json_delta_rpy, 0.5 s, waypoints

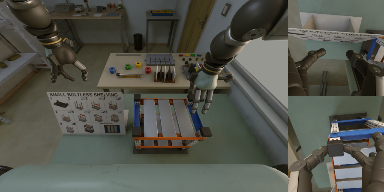R 409 -229 1059, -1 1 -100, -100 1 1, 27, tips 0 -24 145, 23 78 145, 0 21 146, -23 79 145. L 468 300 1120, -1 -1 -100, -1 -100 1, 41, tips 0 30 145, 23 -99 133, 0 -29 147, -23 -95 135. Base. Head 0 52. Camera 129 0 1418, 62 0 -79, 0 -100 0

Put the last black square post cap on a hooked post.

{"right": {"position": {"x": 0.4, "y": -0.6, "z": -1.1}, "grip": 0.34, "thumb": {"thumb_x": 0.0, "thumb_y": -7.3, "thumb_z": 0.4}, "index": {"index_x": 0.0, "index_y": 13.6, "index_z": -7.5}, "middle": {"middle_x": 0.0, "middle_y": 8.2, "middle_z": 0.3}, "ring": {"ring_x": 0.0, "ring_y": 14.6, "ring_z": -8.5}}, "left": {"position": {"x": 0.1, "y": 0.0, "z": -0.1}, "thumb": {"thumb_x": 0.0, "thumb_y": 0.6, "thumb_z": 0.4}, "index": {"index_x": 0.0, "index_y": -3.3, "index_z": -3.3}, "middle": {"middle_x": 0.0, "middle_y": -0.1, "middle_z": 0.0}, "ring": {"ring_x": 0.0, "ring_y": -4.1, "ring_z": -3.7}}}
